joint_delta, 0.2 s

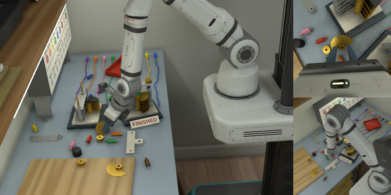R joints -11 40 129 -125 21 -17, 539 26 28, 42 -22 -88, -47 -88 -1, 35. Torso joints 490. Base. Camera 374 1312 924, 1 -85 -52, -100 3 -6

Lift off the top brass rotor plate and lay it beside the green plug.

R504516490483503513500
